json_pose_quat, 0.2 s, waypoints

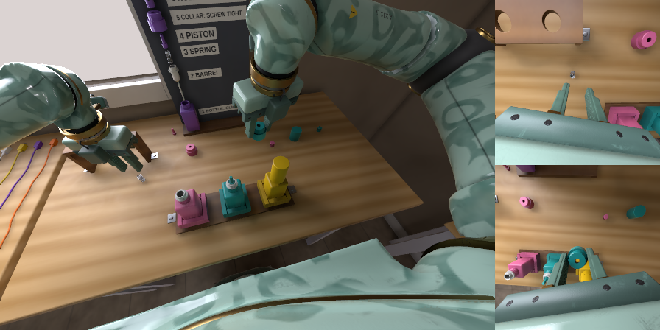R 424 -113 185, 19 5 -98, 25 -97 0, 34. L 472 217 88, 2 -1 -100, -24 -97 1, 31. Base. Camera 160 -18 443, 55 -14 -82, -25 -97 0
{"right": {"position": [0.424, -0.113, 0.185], "rotation": [0.012, -0.987, -0.125, -0.100], "gripper": 0.034}, "left": {"position": [0.472, 0.217, 0.088], "rotation": [0.004, 0.993, -0.121, 0.009], "gripper": 0.031}, "base": [0.000, 0.000, 0.000]}

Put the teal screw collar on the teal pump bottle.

{"right": {"position": [0.373, -0.079, 0.189], "rotation": [0.014, -0.987, -0.126, -0.096], "gripper": 0.025}, "left": {"position": [0.480, 0.225, 0.064], "rotation": [0.002, 0.993, -0.121, 0.003]}}
